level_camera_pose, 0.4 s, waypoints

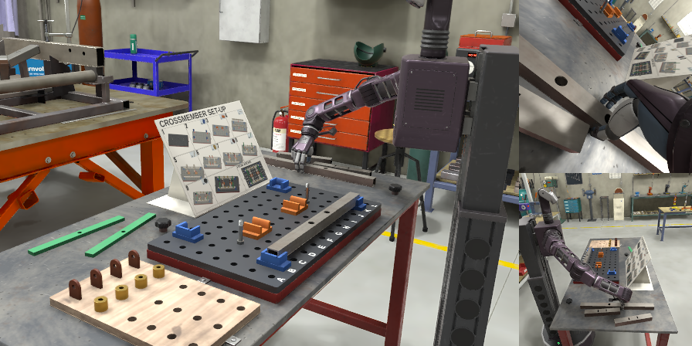R 180 591 1918, -1 100 -1, -53 -1 -85, 42, tips 12 11 105, 20 66 106, 5 66 105, -8 34 55, -18 33 50. Base. Camera 588, 1 31 95, 100 -3 0
R545648730499600499447499415042t500500500i500500500m500500500r500500500l500500500 B500500500

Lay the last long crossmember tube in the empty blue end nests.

R544648727499600499447499415039t501503499
